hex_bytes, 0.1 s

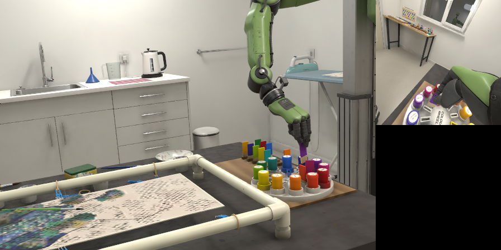R 305 320 1169, 22 97 5, 45 -6 -89, 0, tips 15 39 124, 16 54 126, 7 44 66, -10 42 59. Base. Camera 450, -2 21 98, 100 7 0

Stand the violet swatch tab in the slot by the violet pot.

80D8058597F27A2853FFF800800800800800800800800800800800800800800800
